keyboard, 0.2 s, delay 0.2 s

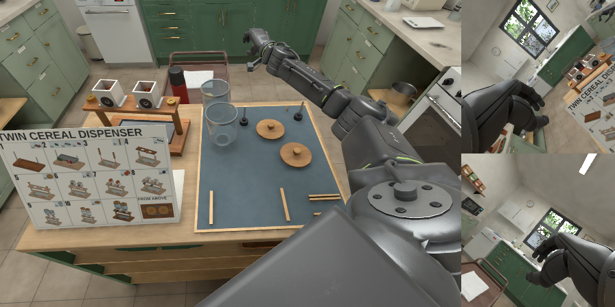R 62 356 761, -29 64 71, -20 -77 61, 26, tips 13 20 105, 20 58 106, 5 58 105, -8 34 55, -18 32 50. L -556 178 185, -10 93 36, 1 36 -93, 16, tips 13 -25 105, 20 -53 105, 5 -54 106, -8 -34 55, -18 -33 50. Base. Head -33 52. Camera 633, 0 79 61, 100 0 0

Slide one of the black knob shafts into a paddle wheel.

R> d38 e5 j6
